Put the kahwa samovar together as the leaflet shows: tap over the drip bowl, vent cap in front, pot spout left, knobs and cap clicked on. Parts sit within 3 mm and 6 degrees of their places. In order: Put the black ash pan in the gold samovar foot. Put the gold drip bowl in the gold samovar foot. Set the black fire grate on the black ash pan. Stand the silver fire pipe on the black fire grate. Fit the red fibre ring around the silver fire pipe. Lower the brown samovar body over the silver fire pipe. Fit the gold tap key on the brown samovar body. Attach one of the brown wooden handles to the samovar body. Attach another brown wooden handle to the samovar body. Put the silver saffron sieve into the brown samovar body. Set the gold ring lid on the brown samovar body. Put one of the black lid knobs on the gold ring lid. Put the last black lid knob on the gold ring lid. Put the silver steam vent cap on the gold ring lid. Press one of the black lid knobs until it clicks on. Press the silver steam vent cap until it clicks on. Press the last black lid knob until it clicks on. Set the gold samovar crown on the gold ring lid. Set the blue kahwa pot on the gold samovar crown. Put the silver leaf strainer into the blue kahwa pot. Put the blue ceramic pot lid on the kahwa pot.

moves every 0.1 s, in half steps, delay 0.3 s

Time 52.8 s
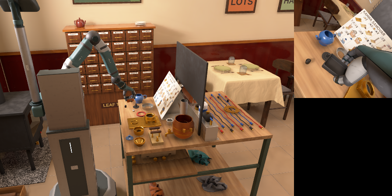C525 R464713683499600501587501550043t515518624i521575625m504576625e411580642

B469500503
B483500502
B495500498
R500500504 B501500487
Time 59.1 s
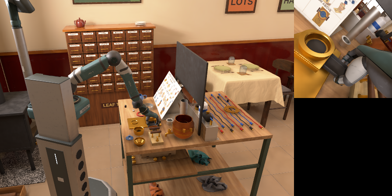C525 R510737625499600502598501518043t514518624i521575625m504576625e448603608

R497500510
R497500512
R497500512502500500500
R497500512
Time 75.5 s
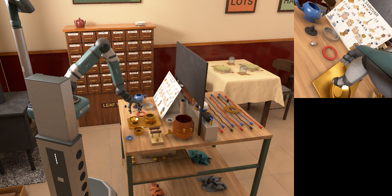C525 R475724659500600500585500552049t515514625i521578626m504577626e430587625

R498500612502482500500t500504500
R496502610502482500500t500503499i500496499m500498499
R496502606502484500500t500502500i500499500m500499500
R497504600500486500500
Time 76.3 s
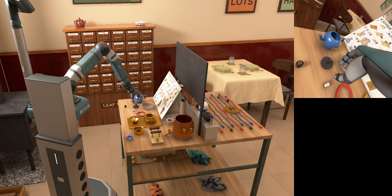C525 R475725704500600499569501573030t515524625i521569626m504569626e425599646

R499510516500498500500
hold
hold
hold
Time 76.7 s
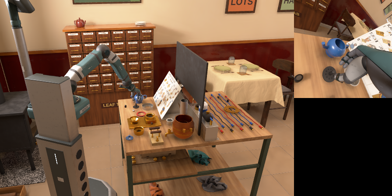C525 R475727712500600500566500575030t515524625i521569626m504569626e424602649

R498502500502502500500
R498508500
R498510500
R498510500
R498512500
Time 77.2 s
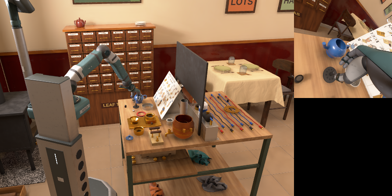C525 R475727712500600500566500575030t515524625i521569626m504569626e425604649

R498512500
R500512500
R500510500
R500510500
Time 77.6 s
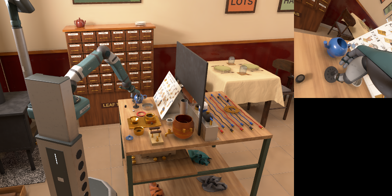C525 R475729712500600500566500575030t515524625i521569626m504569626e425605650

R500510500
R500510500
R500510500
R500510500
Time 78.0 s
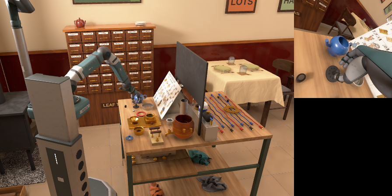C525 R475731712500600500566500575030t515524625i521569626m504569626e425606651

R500512500
R500510500
R500510500
hold
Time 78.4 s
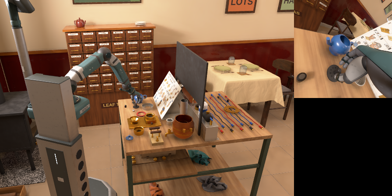C525 R475734712500600500566500575030t515524625i521569626m504569626e426608651

hold
hold
Rt500507500i500493500m500493500
Rt500503500i500497500m500499500
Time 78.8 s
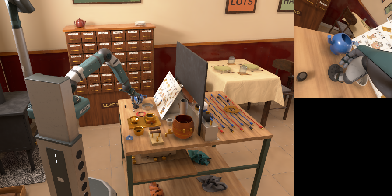C525 R475736712500600500566500575030t515524625i521569626m504569626e426610652

Rt500507499i500495499m500497499
Rt500505500i500493500m500494500
Ri500495500m500495500
Rt500504500i500495500m500495500
Rt500502499m500499499
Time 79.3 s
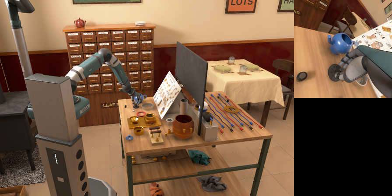C525 R475736712500600500566500575022t515529625i521564625m504566625e426610652

Rt500506498i500495499m500497499
Rt501510497i500493498m500496499
Rt501507498i500494498m500497499
Rt501504499i499496499m500499500
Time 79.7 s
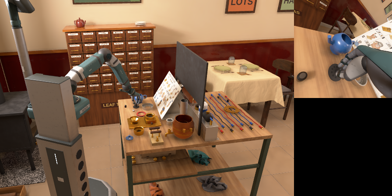C525 R475736712500600500566500575011t515534624i521558626m504560625e426610652

Rt501505499i499495498
Rt501506499
R500492500t501506498
R500482500t501507498i500494498m500498499
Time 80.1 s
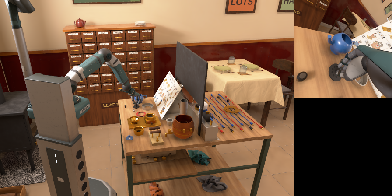C525 R475736712500600500566500575007t515536624i521557625m504557625e426610652

R500470500t501507498
R500464500
R500466500t502508498i499494498m500497499
R500472500t502509497i499493498
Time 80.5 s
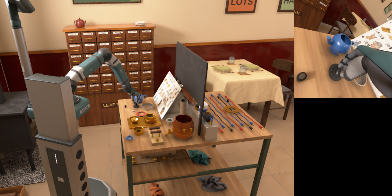C525 R475734712500600500566500575006t515536624i521557625m504557625e426608651

R500484500t502510497
Ri499492497
Rm501497499
hold
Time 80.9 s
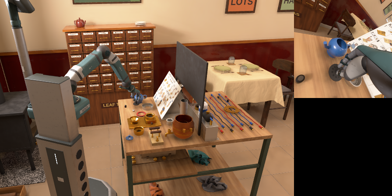C525 R475728712500600500566500575005t515537624i521556625m504557625e424603649

R500498496
R509490480498504502500
R520482459498508502500
R532474434500514500500
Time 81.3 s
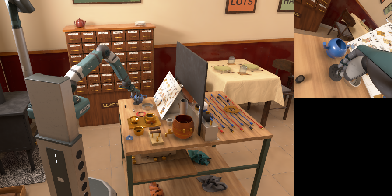C525 R475727712500600500566500575005t515537624i521556625m504557625e424603649

R538468416502518500500
R543466406504522500500
R547466402504524500500
R547470398504526500500
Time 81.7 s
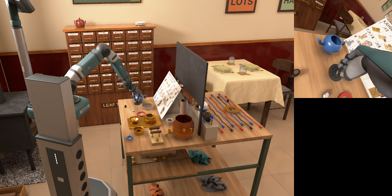C525 R478724705499600500570500571005t515537624i521556625m504557625e426599645

R550474394504526500500
R550480394504526498500
R550486394502526498500
R549490398502526500500
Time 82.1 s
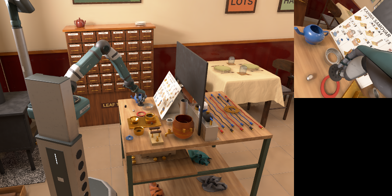C525 R488716683500600504583498556005t515537624i521556625m504557625e429590631

R547492402502524500500
R543496414502522500500
R534502428502518500500
R525508447500512498500
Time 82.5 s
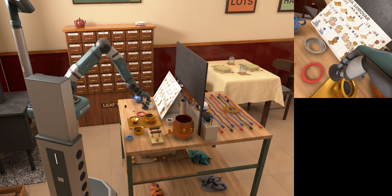C525 R498714662501600506592497540005t515537624i521556625m504557625e432587621

R516512465500506498500
R509510480
hold
R500500498500500500500
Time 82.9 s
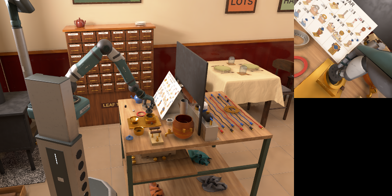C525 R504714650502600507595496530005t515537624i521556625m504557625e434588617

hold
Rt502510497m500496498
R500504500
R500508500
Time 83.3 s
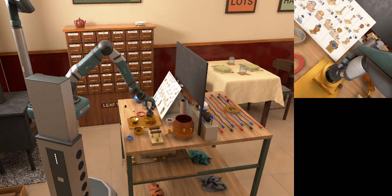C525 R505716648503600507596496529005t515537624i521556625m504557625e436588616

R500510498
R500510498
R500510500
R500512500
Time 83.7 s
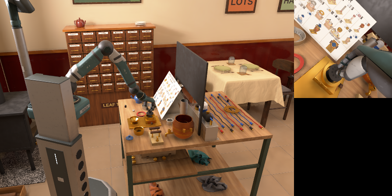C525 R505716648503600507596496528005t515537624i521556625m504556624e436589616

R500512500
R500512500
R500510500
R500510500
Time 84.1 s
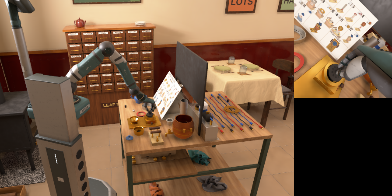C525 R505719648503600507596496528005t515537624i521556625m504556624e437591617

R500510500
R500512498
R498516498
R500500500500500500500
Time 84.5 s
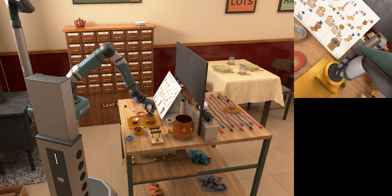C525 R505721648503600507596495528005t516537624i521556625m504556624e438592617

R500496496
hold
hold
hold
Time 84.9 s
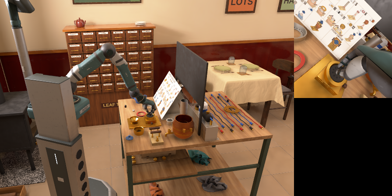C525 R505722648503600507596495529004t517537624i521557625m504556624e439593618

R500498500
hold
R498502498t499509497
R498506498
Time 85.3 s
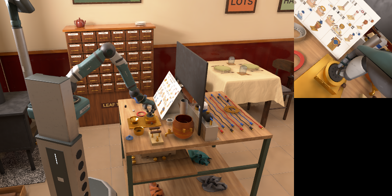C525 R505722648503600507596495528004t517537624i521557625m504556624e439593617

R498510498
R500510498
R500510498
R500510498
